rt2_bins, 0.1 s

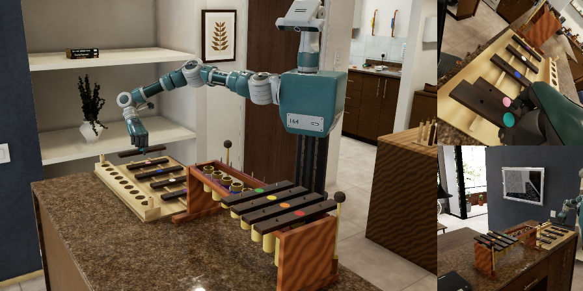R 179 -664 68, 0 0 -100, 47 88 0, 14, tips 15 26 124, 15 68 125, 6 43 64, -9 41 57, -21 41 52. Base. Camera 1519 431 663, -83 -45 -32, -48 88 1

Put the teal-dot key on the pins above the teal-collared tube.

0 133 135 132 128 128 128 254 128 128 128 128 128 128 128 129 127 127 129 127 128 128 128 128 128 128
